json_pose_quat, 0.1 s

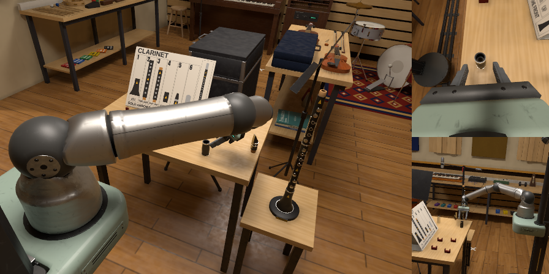R 620 -131 824, -7 69 -72, 99 11 0, 58. Base. Camera -228 -403 1467, 77 28 -58, 38 -92 6
{"arm": {"position": [0.620, -0.131, 0.824], "rotation": [0.278, -0.619, -0.690, -0.252], "gripper": 0.058}, "base": [0.000, 0.000, 0.000]}

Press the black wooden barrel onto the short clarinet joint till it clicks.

{"arm": {"position": [0.619, -0.118, 0.810], "rotation": [0.279, -0.616, -0.693, -0.250], "gripper": 0.061}}
